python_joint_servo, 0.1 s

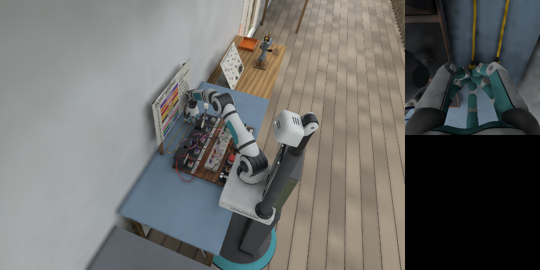R joints 38 59 67 0 54 16, 588 -418 823, 0 0 -100, 58 -81 0, 3, tips 0 -11 141, 11 -5 142, 3 4 142, -7 10 142, -10 -4 143. Torso joints 664. Base. Camera 71 810 2196, 21 -62 -76, -93 -37 4
arm.servo_j([0.671, 1.029, 1.165, 0.005, 0.949, 0.279])
arm.gripper.move(0.003)
arm.move_thumb(0.000, -0.011, 0.141)
arm.move_index(0.011, -0.005, 0.142)
arm.move_middle(0.003, 0.004, 0.142)
arm.move_ring(-0.007, 0.010, 0.142)
arm.move_little(-0.010, -0.004, 0.143)
torso.move(0.664)
base.move(0.000, 0.000, 0.000)

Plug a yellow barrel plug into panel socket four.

arm.servo_j([0.669, 1.033, 1.171, -0.002, 0.934, 0.286])
arm.gripper.move(0.031)
arm.move_thumb(0.000, -0.025, 0.146)
arm.move_index(0.023, -0.007, 0.146)
arm.move_middle(0.014, 0.020, 0.146)
arm.move_ring(-0.015, 0.020, 0.146)
arm.move_little(-0.023, -0.007, 0.146)
